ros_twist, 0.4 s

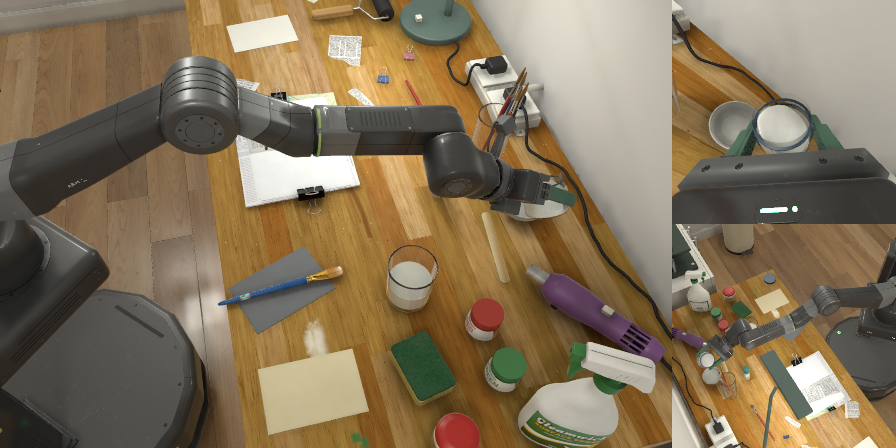R 616 -771 96, 58 -62 -53, -23 -75 62, 71. Camera -77 -783 871, 48 30 -82, 53 -85 0

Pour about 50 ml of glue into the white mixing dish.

twist: {linear: {x: 0.000, y: 0.000, z: 0.000}, angular: {x: 0.00, y: 0.00, z: 0.00}}
gripper: {position: 0.061}
